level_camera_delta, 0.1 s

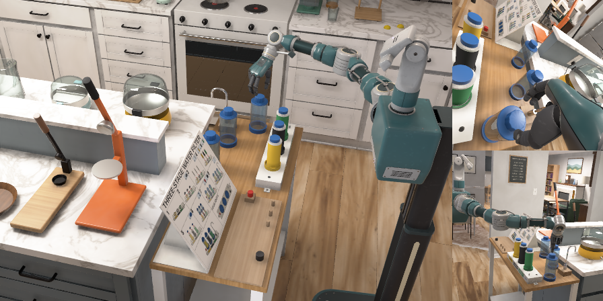R 166 1113 1918, 0 100 -1, -72 -1 -70, 56, tips 15 11 124, 24 82 125, 6 82 125, -10 40 66, -21 39 60. Base. Camera 2185, 1 60 80, 100 -2 0

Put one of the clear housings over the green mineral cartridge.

R499512504501500500501t500500500i500500500m500500500r500500500l500500500 B500500500
